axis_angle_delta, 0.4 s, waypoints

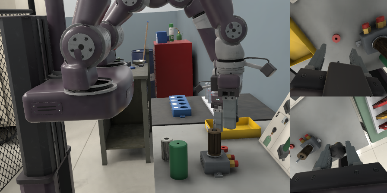R 405 -199 234, 1 0 -100, -34 -94 -1, 37. L 459 124 105, 0 0 -100, -58 -82 0, 64. Base. Camera 217 -947 496, -3 97 -24, 100 1 -6

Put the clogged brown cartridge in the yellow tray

right position: 0.1 0.0 0.0; rotation: 0.37 -0.93 0.00 0.1; gripper: 2.6
left position: -2.1 -4.7 7.3; rotation: 0.98 -0.17 0.08 0.2
base: 0.1 0.0 0.0
